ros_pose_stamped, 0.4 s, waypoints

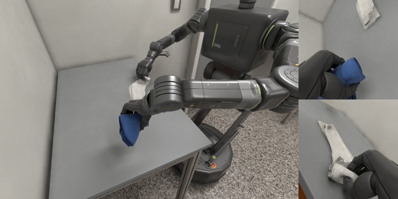R 344 -323 207, 29 12 -95, 88 36 31, 3, tips 16 45 118, 20 63 124, 4 64 123, -13 66 122, -28 68 110. L 633 81 304, 31 -2 -95, 8 100 0, 16, tips 15 -32 124, 21 -63 125, 4 -63 125, -12 -58 122, -27 -60 110. Base. Camera 794 405 707, -43 -65 -62, -83 56 0
right_pose: {position: {x: 0.3439, y: -0.3231, z: 0.2067}, orientation: {x: 0.551, y: 0.819, z: 0.132, w: 0.088}}
right_gripper: {position: 0.0033}
right_thumb: {thumb_x: 0.0161, thumb_y: 0.0455, thumb_z: 0.1181}
right_index: {index_x: 0.0200, index_y: 0.0633, index_z: 0.1236}
right_middle: {middle_x: 0.0036, middle_y: 0.0643, middle_z: 0.1235}
right_ring: {ring_x: -0.0126, ring_y: 0.0656, ring_z: 0.1217}
right_little: {little_x: -0.0279, little_y: 0.0675, little_z: 0.1096}
left_pose: {position: {x: 0.6332, y: 0.0814, z: 0.3041}, orientation: {x: 0.038, y: 0.987, z: -0.005, w: 0.155}}
left_gripper: {position: 0.0159}
left_thumb: {thumb_x: 0.0151, thumb_y: -0.0320, thumb_z: 0.1241}
left_index: {index_x: 0.0214, index_y: -0.0628, index_z: 0.1251}
left_middle: {middle_x: 0.0039, middle_y: -0.0629, middle_z: 0.1251}
left_ring: {ring_x: -0.0125, ring_y: -0.0583, ring_z: 0.1221}
left_little: {little_x: -0.0273, little_y: -0.0595, little_z: 0.1097}
base: {forward: 0.0000, left: 0.0000, turn_left: 0.000}

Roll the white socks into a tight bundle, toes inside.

right_pose: {position: {x: 0.3485, y: -0.3209, z: 0.2060}, orientation: {x: 0.545, y: 0.811, z: 0.177, w: 0.117}}
right_gripper: {position: 0.0000}
right_thumb: {thumb_x: 0.0179, thumb_y: 0.0547, thumb_z: 0.1152}
right_index: {index_x: 0.0204, index_y: 0.0492, index_z: 0.1204}
right_middle: {middle_x: 0.0045, middle_y: 0.0574, middle_z: 0.1222}
right_ring: {ring_x: -0.0126, ring_y: 0.0582, ring_z: 0.1218}
right_little: {little_x: -0.0280, little_y: 0.0606, little_z: 0.1096}
left_pose: {position: {x: 0.6337, y: 0.0814, z: 0.3039}, orientation: {x: 0.045, y: 0.988, z: -0.006, w: 0.151}}
left_gripper: {position: 0.0147}
left_thumb: {thumb_x: 0.0149, thumb_y: -0.0328, thumb_z: 0.1240}
left_index: {index_x: 0.0214, index_y: -0.0624, index_z: 0.1250}
left_middle: {middle_x: 0.0039, middle_y: -0.0627, middle_z: 0.1251}
left_ring: {ring_x: -0.0124, ring_y: -0.0596, ring_z: 0.1220}
left_little: {little_x: -0.0271, little_y: -0.0602, little_z: 0.1096}
base: {forward: 0.0008, left: -0.0004, turn_left: 0.000}
